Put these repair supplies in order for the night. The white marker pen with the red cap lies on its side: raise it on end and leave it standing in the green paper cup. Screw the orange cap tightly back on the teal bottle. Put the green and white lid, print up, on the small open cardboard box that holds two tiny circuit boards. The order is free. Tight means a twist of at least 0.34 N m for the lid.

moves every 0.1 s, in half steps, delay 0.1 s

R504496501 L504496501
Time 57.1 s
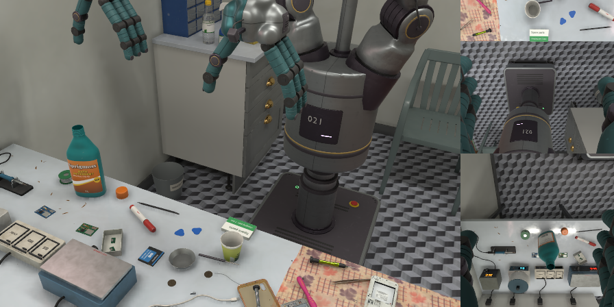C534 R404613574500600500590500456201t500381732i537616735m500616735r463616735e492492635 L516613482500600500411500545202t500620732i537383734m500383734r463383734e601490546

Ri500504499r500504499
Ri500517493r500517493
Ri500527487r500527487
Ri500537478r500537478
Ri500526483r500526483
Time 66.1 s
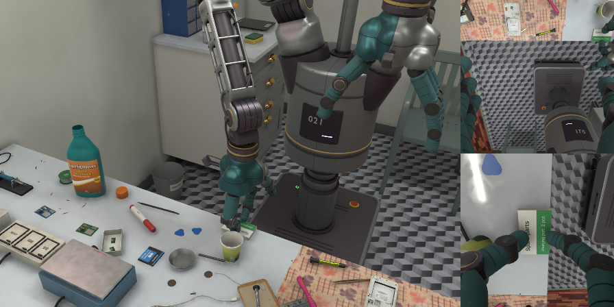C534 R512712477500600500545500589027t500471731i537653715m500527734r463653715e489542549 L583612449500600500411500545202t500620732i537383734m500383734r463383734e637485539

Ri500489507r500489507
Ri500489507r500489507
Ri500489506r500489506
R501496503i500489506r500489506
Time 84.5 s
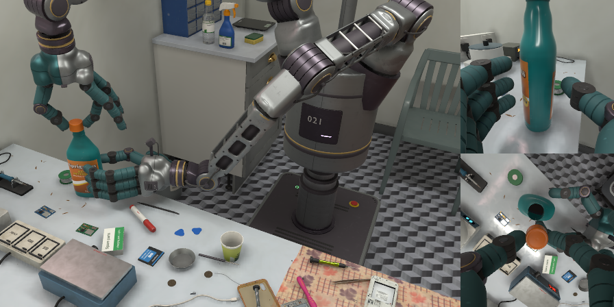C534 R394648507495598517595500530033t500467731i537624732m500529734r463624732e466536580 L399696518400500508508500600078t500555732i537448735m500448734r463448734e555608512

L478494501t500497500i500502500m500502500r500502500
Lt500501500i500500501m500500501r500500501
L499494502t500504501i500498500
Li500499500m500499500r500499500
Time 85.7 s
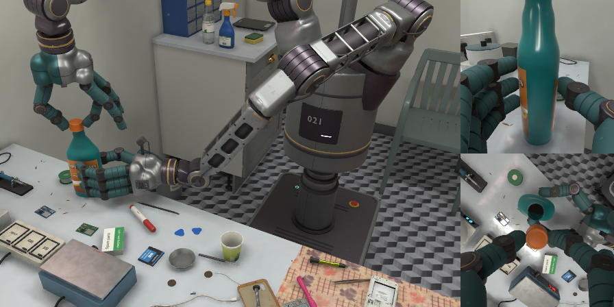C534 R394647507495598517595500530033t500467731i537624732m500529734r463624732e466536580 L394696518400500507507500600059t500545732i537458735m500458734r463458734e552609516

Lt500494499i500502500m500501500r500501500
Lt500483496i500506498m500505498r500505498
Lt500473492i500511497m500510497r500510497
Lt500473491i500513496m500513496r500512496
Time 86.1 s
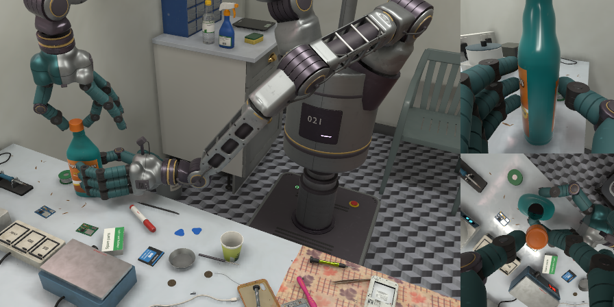C534 R394647507495598517595500530033t500467731i537624732m500529734r463624732e466536580 L394696518400500507507500600057t500545732i537459735m500460735r463460735e552609516

Lt500473492i500515497m500514497r500514497
Lt500474492i500515496
hold
hold
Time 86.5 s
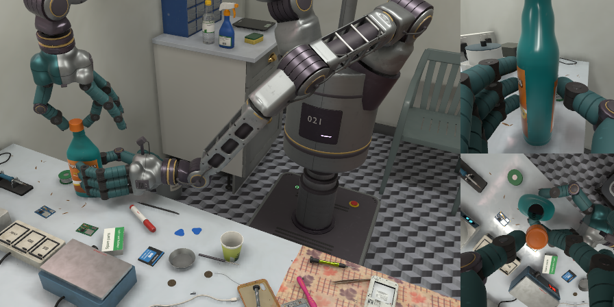C534 R394647507495598517595500530033t500467731i537624732m500529734r463624732e466536580 L394696518400500507507500600055t500543731i537460735m500460734r463460734e552609516

R501498511
R496500524t500507498m500491498
R492502537
R488502542
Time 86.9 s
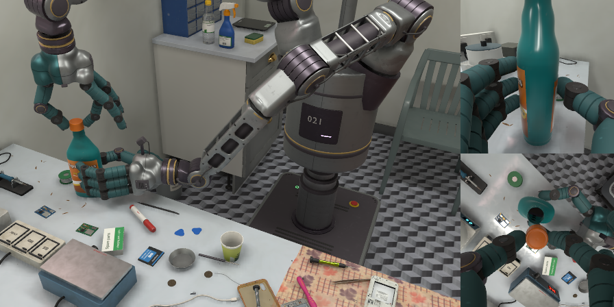C534 R393648510495598517595500530033t500467731i537624732m500529734r463624732e466536581 L394696518400500507507500600055t500543731i537460735m500460734r463460734e552609516

R492504535
R497506522
R501508511
R501510504
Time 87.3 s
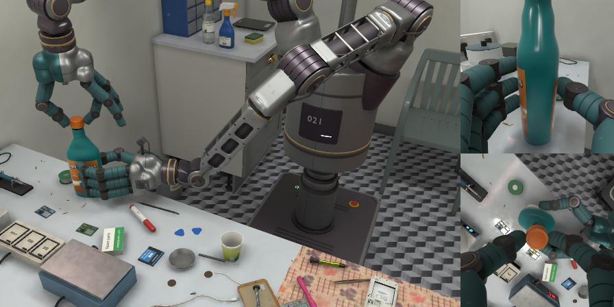C534 R391650517495598517595500530033t500467731i537624732m500529734r463624732e464533586 L394696518400500507507500600055t500543731i537460735m500460734r463460734e552609516

R504512501
R504512501
R503514503492500499500
R503512505484500497500
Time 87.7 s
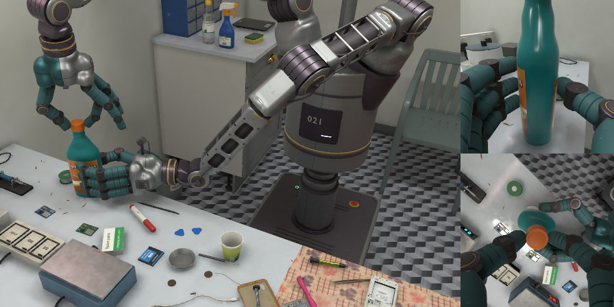C534 R391653517495598517595500530033t500467731i537624732m500529734r463624732e464535586 L394696518400501506506500600055t500543731i537460735m500460734r463460734e552609516

R501506509479500493500
R500500506477500492500 L502494501
R501502504483500494500
R503502503491500497500
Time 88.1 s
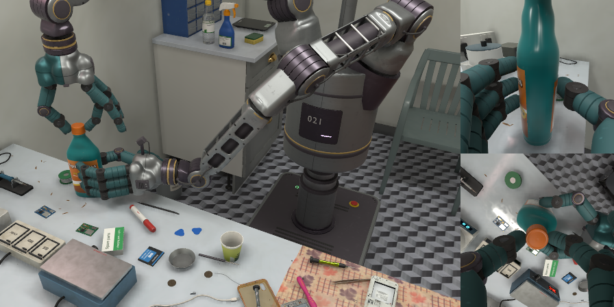C534 R390656517498600504596500530033t500467731i537624732m500529734r463624732e461532594 L394696518400501507507500600055t500543731i537460735m500460734r463460734e552609516

hold
R504500501
hold
hold
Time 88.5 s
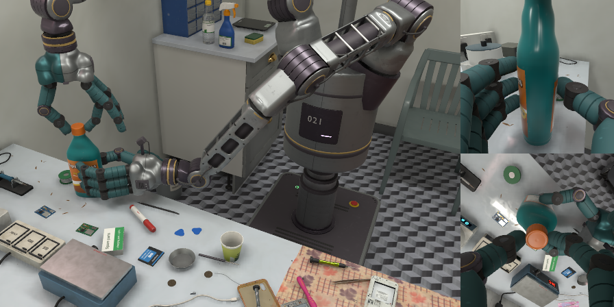C534 R390656517500600500596500530033t500467732i537624732m500529734r463624732e461532597 L394696518400501507507500600055t500543731i537460735m500460734r463460734e552609516

R504500501500528500500t500509497i500503499m500488497r500503499
R504500501499556502500t500517494i500507497m500477492r500507497
R504500501499580502500t500524491i500505498m500466487r500505498
R506500502499594502500i500501500m500466486r500501500
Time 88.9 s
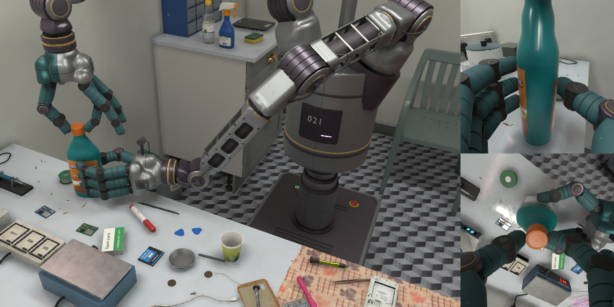C534 R390656517500600500600500502032t500468731i537628730m500528734r463629730e462530595 L394696518400501507507500600055t500543731i537460735m500460734r463460735e552609516

R503500503500600500500t500524490i500497502r500497502
R505498504500602500500t500524491i500496502r500496502
R503500503502602501500i500496501r500496501
R506498502502604501500
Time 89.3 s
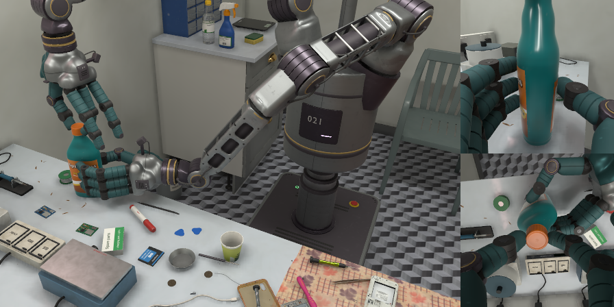C534 R390657517500600499580499440031t500468731i537627731m500528734r463627731e464529593 L394696518400500507507500600055t500543731i537460734m500460734r463460735e552609516

R504498501502604501500
R505500504502604501500
R506500502502604501500
R506498502502604501500
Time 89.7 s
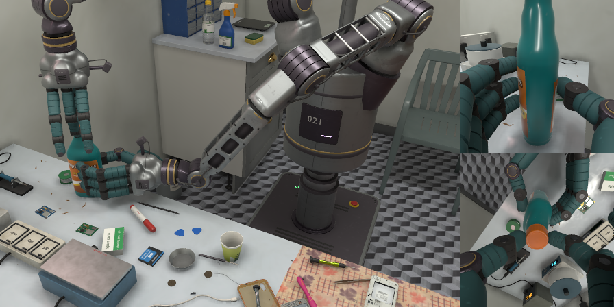C534 R390657517500600499514499401031t500468731i537624732m500528734r463624732e468527588 L394696518400500507507500600055t500543731i537460734m500460734r463460735e552609516

R506498502502604501500
R506500502501604498500
R506498502501604498500
R506498502501604498500
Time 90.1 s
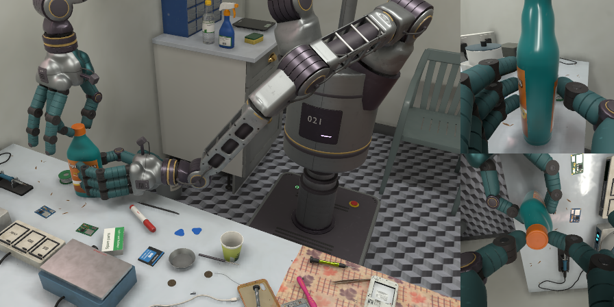C534 R390657517500600499439499421031t500468731i537624732m500528734r463624732e472525583 L394696518400500507507500600055t500543731i537460734m500460734r463460735e552609515

R506498500503604499500
R506498500501604498500
R506498500500604500500
R506498500500604500500
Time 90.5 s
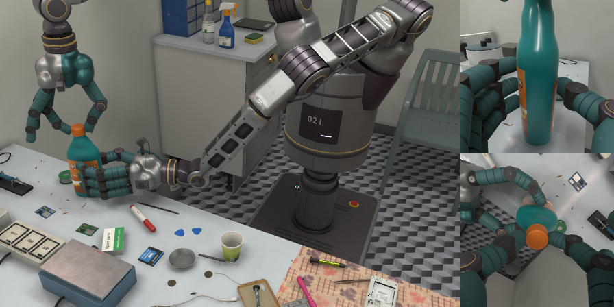C534 R390657517500600500401500489031t500468731i537624732m500528734r463624732e475525577 L394696518400500507507500600055t500543731i537460734m500460734r463460735e552609515

R507498498500604500500
R507498498500592500500
R506498500500578500500
R506498500498562499500
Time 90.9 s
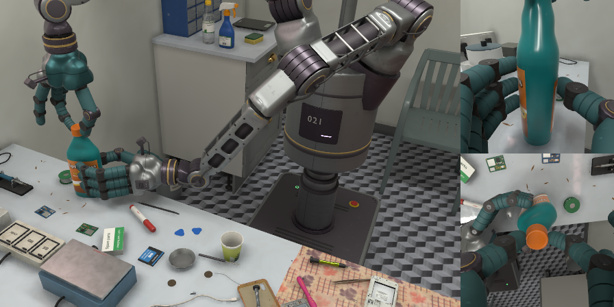C534 R390657517500600500420500561031t500468731i537624732m500528734r463624732e480526571 L394696518400500507507500600055t500543731i537460734m500460734r463460735e552609515

R504498499498550499500
R504498499500542500500 Lt500475493m500514496r500514496
R504498499500538500500
R505498497498538499500
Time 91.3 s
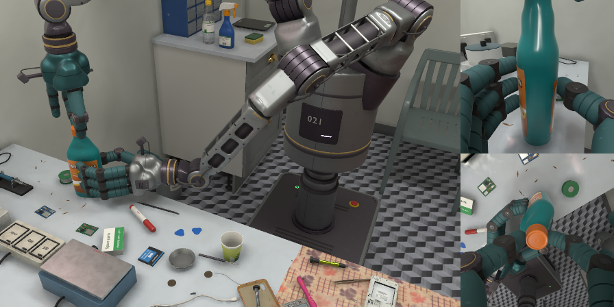C534 R390657517500600500451500587031t500468731i537624732m500528734r463624732e482527568 L394696518400501507507500600055t500542731i537460735m500460735r463460735e552609515

R504498499498538499500
R504498499500538500500
R504498499500538500500
R504498499498530499500
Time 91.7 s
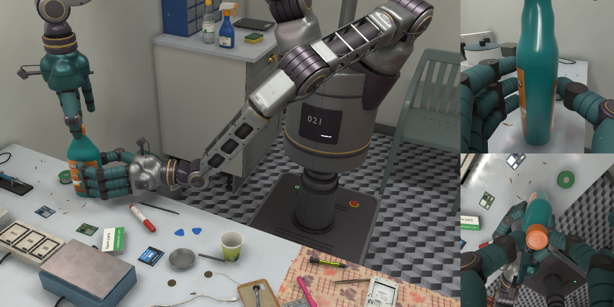C534 R390657517500600500476500597031t500468731i537624732m500528734r463624732e483527566 L394696518400501508508500600055t500542731i537459735m500460735r463460735e552609515

R504498499498522499500
R503496503500496500500 L502496501500500500500
R504496501 L502496501
hold
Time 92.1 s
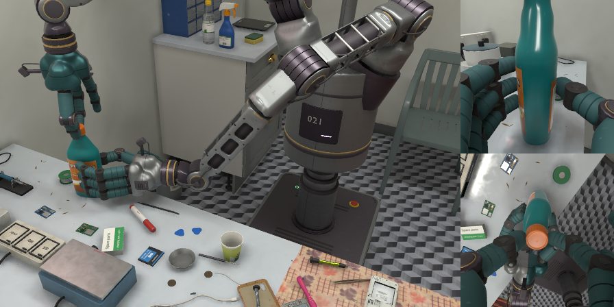C534 R390657517500600501486499599031t500468731i537624732m500528734r463624732e483528565 L394696518400501510510500600054t500542731i537459735m500459735r463459735e552610515

hold
hold
Rt500517494m500475491
Rt500504502i500509496m500488499r500509497
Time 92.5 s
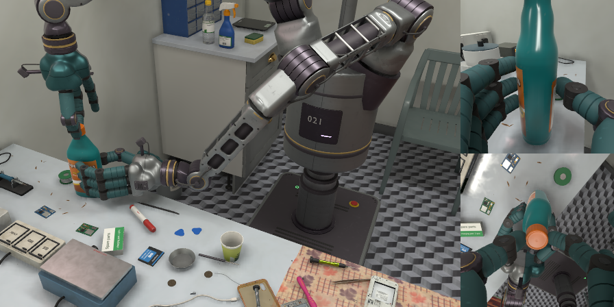C534 R390657517500600501484499599031t500468731i537624732m500528734r463624732e483528565 L394696518400501510510500600054t500542731i537459735m500459735r463459735e552610515

Rt500468510i500523488m500522506r500523488
Rt500439509i500524487m500565506r500523487
Rt500425500i500526483m500571503r500521486
Rt500447495i500520485m500553497r500520485
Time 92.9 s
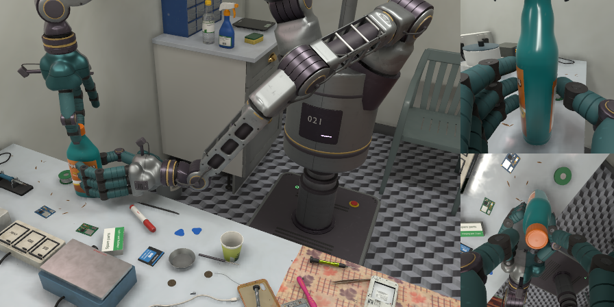C534 R391658517500600501484499599081t500442741i537644722m500552741r463644722e483528565 L394696518400501509509500600054t500542731i537459735m500460734r463460734e552610515

Rt500467492m500534493r500515488
Rt500482494
Rt500489496
Rt500493497
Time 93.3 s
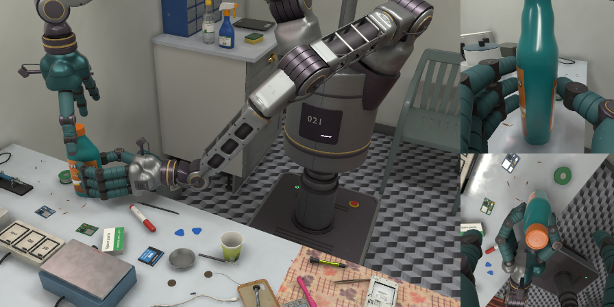C534 R390658517500600501485500599198t500387735i537663707m500613736r463663707e483528565 L394696518400501509509500600054t500542731i537460735m500460734r463460734e552609515

R502494501t500505498m500499499 Lt500482495i500511497m500511497r500511497
R504488501t500511499m500493499 Lt500494499i500504499m500504499r500504499
R504480501t500511499m500489499 Lt500501500i500499500m500499500r500499500
R504468501500498500500t500509499m500489499 Lt500501500i500499500
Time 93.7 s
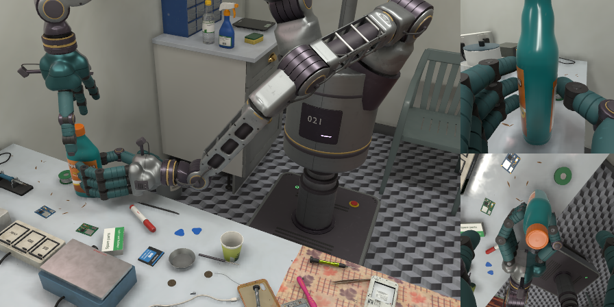C534 R390657517500600500485500599195t500389732i537664707m500613735r463664706e483527565 L394696518400501509509500600055t500543731i537459735m500460734r463460734e552609515

R504460499500494500500t500506500m500489500 Lt500501500i500498500m500498500r500498500
R508464496502480501500t500506500m500488500 Lt500502500i500498500m500498500r500498500
R511476493502464501500t500506500m500487500 L504494501t500505500i500493500m500494500r500493500
R514490490502446501500t500507500m500488500 L511494499t500513500i500489500m500489500r500489500
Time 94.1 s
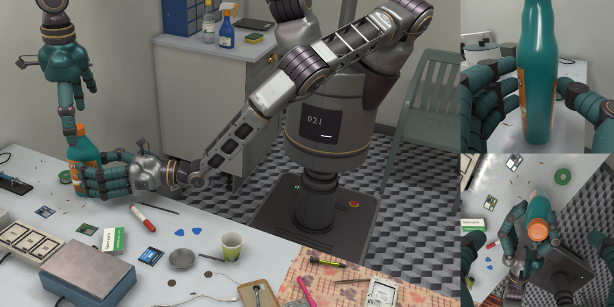C534 R391651517500600500478500598171t500398732i537664707m500597734r463664706e485525567 L394696518400501509509500600060t500545732i537457735m500457734r463457735e552610515

R515500488502436501500t500507500m500488500 L519494500t500516500i500485500m500485500r500485500
R518504485504430501500t500507499m500487500 L534496499t500514500i500487500m500486500r500487500
R518504485504430501500t500508499m500487500 L549496498m500491500
R520504486502430501500t500508499m500487500 L563496494
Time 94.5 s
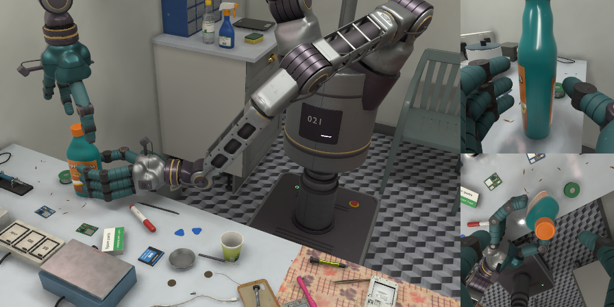C534 R393651514498600502436498577147t500406732i537664707m500581734r463664706e484523568 L397696518400501508508500600089t500559732i537443735m500443735r463443735e554607513

R519504487499432502500t500509500m500488500 L572494493
R518504485499432502500t500509500m500488500 L578494493500502500500
R517504487501430503500t500510500m500488500 L584496490499502497500
R517506487501430503500t500511500m500488500 L591494486500504494500e535454465
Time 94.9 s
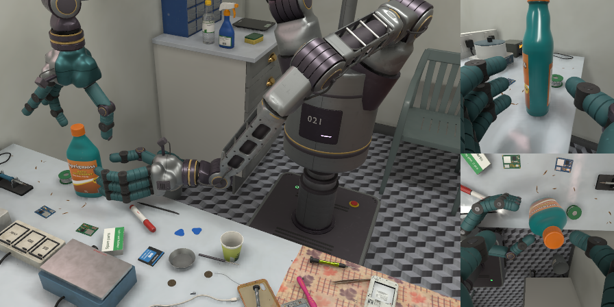C534 R397653510496600501403496526118t500417732i537664707m500564734r463664706e484521572 L414696516400502507507500600096t500563732i537439735m500439735r463439735e563598503

R519506487499432502500t500511500m500488500 L601494483499504489500
R518502485497432501500t500510500m500488496 L605492483500504487500
R522504486499432502500t500510500m500488489 L607494483500504487500
R524508485499430502500t500512500m500489483 L608494481498504487500e546442471
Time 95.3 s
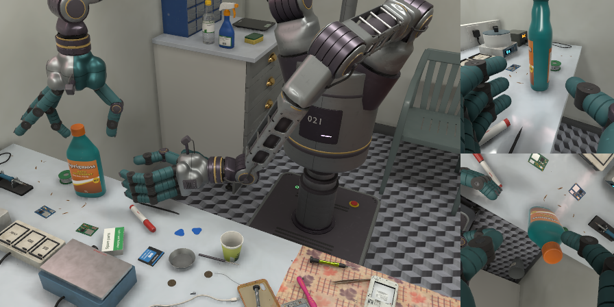C534 R400655507494600498404494472091t500429732i537664707m500549732r463664706e482519576 L436696513401512507507500600096t500563732i537439735m500439735r463439735e573584495

R527512484497430501500t500512500m500488481 L608494479498504487500e544440477
R528516486497432501500t500512500m500489487 L606494481499504485500e545442479
R535518484497432501500t500512498m500490494 L605494483499504485500e549448479
R537520483497430501500t500512492m500498499 L608494481501502485500e551448481
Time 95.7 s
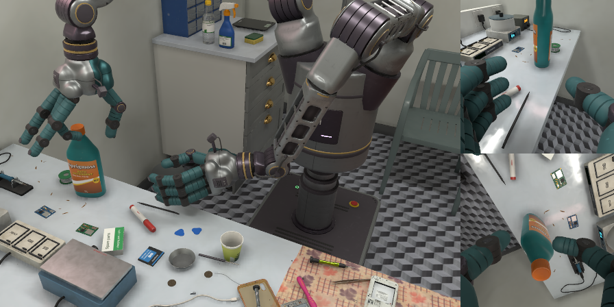C534 R405658503495600495428493431065t500441732i537664707m500534712r463664706e480519579 L456696509403522507507500600096t500563732i537439735m500439735r463439735e580572491

R535518482497430501500t500511486m500497499 L610496480501502485500e549448485
R535518482496432501500t500511482m500498500 L608496481499504485500e548450489
R535518482496432499500t500511483 L608496481499504485500e550450489
R535520484496430499500t500510489 L610494480499502485500e551452492
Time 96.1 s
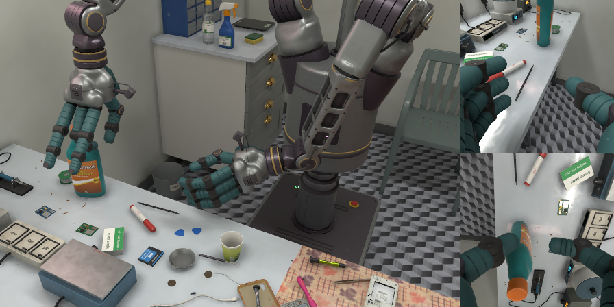C534 R413664499498600491481491402042t500459715i537664707m500529710r463664706e475521583 L482696505406534507507500600096t500563732i537439735m500439735r463439735e594557488

R534520482496430499500t500507496 L609494482499502485500e550452496
R533522484496430499500t500505500 L608496481499502485500e549454498
R534524482496430499500t500496506i500499501m500494498r500497503 L608496481499502485500e551454498
R530528485496430499500t500493503i500500499m500499500r500500501 L610496480499504483500e552456501
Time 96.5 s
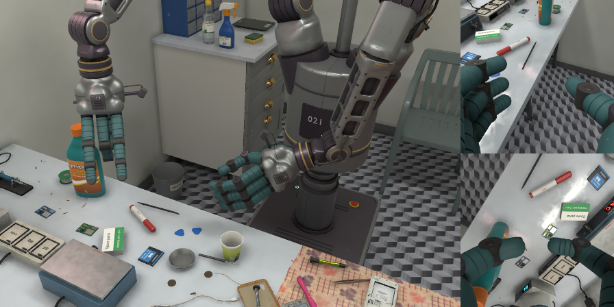C534 R419668495504599490529489405032t500467707i537664707m500528711r463664706e471525584 L502695501410543506507501600096t500563732i537439735m500439735r463439735e602548488

R527532488496432499500t500500499m500501500 L610496480501502484500e549456504
R522536492496432499500t500505497i500502498r500501499 L608498479501502484500e547458505
R521542494496430499500i500504497 L608498481499502483500e546460507
R521544494496430499500i500504496 L608496479499502483500e547460510
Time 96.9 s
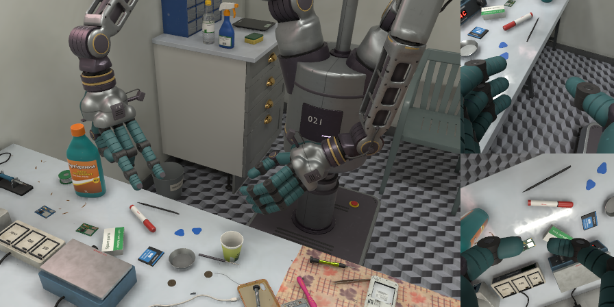C534 R425676492510599492574487434034t500465709i537658712m500528710r463664707e466533583 L525695497416553506507500600096t500563732i537439735m500439735r463439735e613538488

R523544493499430497500i500504496r500503497 L609496482499502483500e547462512
R522542492498432499500r500503497 L610496480499502483500e544464513
R522542492498432499500 L608496479499502485500e540466511
R521544494498430499500 L601498481499502485500
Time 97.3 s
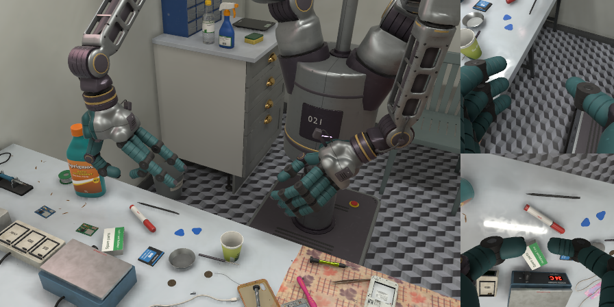C534 R429686491515599498597485482031t500469708i537663707m500528710r463662709e461545580 L548695493422563506508500600096t500563732i537439735m500439735r463439735e623529491

R522544492499430497500r500504496 L592498484501500485500
R522544492501432498500 L567498489500500487500
R522544492500436500500 L545498492
R519550494500448500500 L520500496499502496500
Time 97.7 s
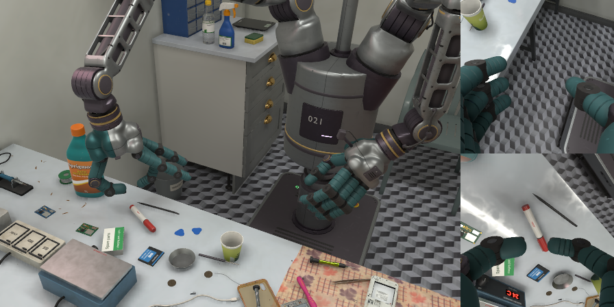C534 R433696490516598507592482535031t500469708i537664707m500528710r463661710e459557574 L567695490428570505508501600096t500563732i537439735m500439735r463439735e631523494

R514554496500462500500
R507556498497478501500
R504554501 L501496503
R503540503
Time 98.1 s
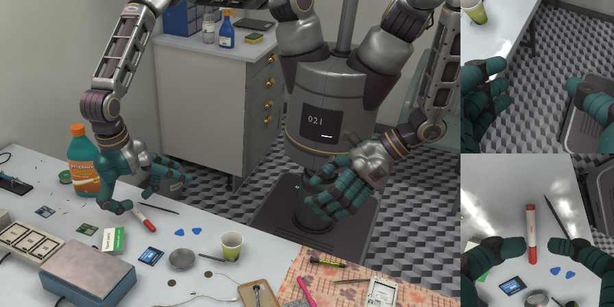C534 R436708489514598512576481562031t500469708i537664707m500528710r463661710e460566569 L569695489430571506508501600096t500563732i537439735m500439735r463439735e632522494

R503522503499502502500
R500508500
hold
R502496501 L502498501
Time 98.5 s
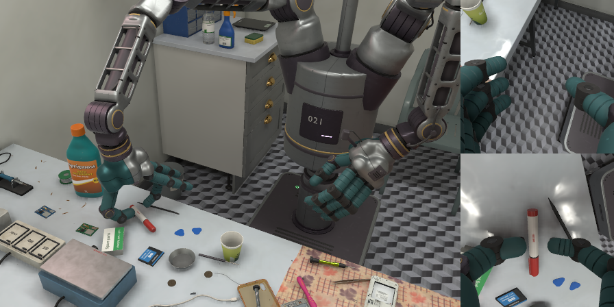C534 R436715489514598512576482562031t500469708i537664707m500528710r463661710e459570568 L569695489430571505508501600096t500563732i537439735m500439735r463439735e632522494

hold
hold
hold
R499496502
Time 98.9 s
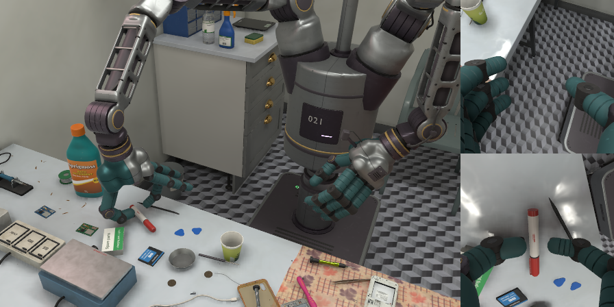C534 R436715489513598512576482562031t500469708i537664707m500528710r463661710e459570568 L569695489430571506509501600096t500563732i537439735m500439735r463439735e632522494

L501498503
hold
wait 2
R501498503
R501500504500498500500
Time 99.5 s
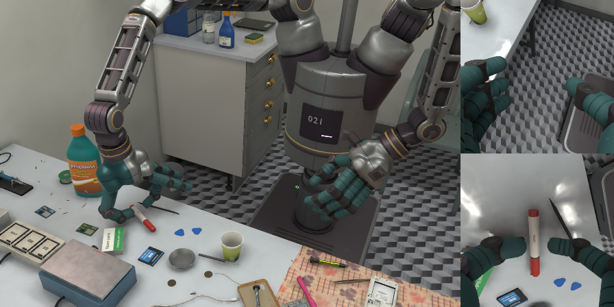C534 R436715489513598512576482562031t500469708i537664707m500528710r463661710e459570568 L569695489430571506508501600096t500563732i537439735m500439735r463439735e632522494

R500504506
R498506506
R498506506498500499500
R500504506
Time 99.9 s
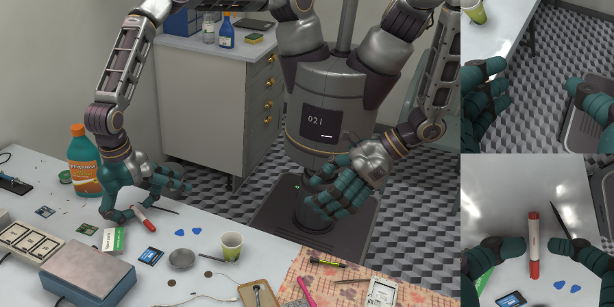C534 R435716489513598512576482563031t500469708i537664707m500528710r463661710e459571568 L569695489430571506508501600096t500563732i537439735m500439735r463439735e632522494

R503504505
R502506501499498502500
R502508501
R502506501
